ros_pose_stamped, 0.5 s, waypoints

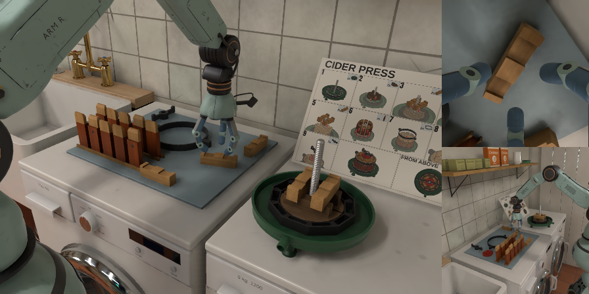R 567 -15 69, 0 0 -100, -95 -33 0, 52, tips 0 -34 147, 29 17 146, -30 17 146. Base. Camera -161 -502 523, 74 49 -46, 55 -83 1
pose: {position: {x: 0.5671, y: -0.0151, z: 0.0690}, orientation: {x: -0.814, y: 0.580, z: 0.002, w: 0.000}}
gripper: {position: 0.0522}
thumb: {thumb_x: 0.0000, thumb_y: -0.0340, thumb_z: 0.1468}
index: {index_x: 0.0291, index_y: 0.0173, index_z: 0.1461}
middle: {middle_x: -0.0298, middle_y: 0.0174, middle_z: 0.1461}
base: {forward: 0.0000, left: 0.0000, turn_left: 0.000}

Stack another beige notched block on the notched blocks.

pose: {position: {x: 0.5678, y: -0.0148, z: 0.0324}, orientation: {x: -0.814, y: 0.580, z: 0.001, w: 0.004}}
gripper: {position: 0.0525}
index: {index_x: 0.0297, index_y: 0.0173, index_z: 0.1460}
middle: {middle_x: -0.0297, middle_y: 0.0177, middle_z: 0.1464}
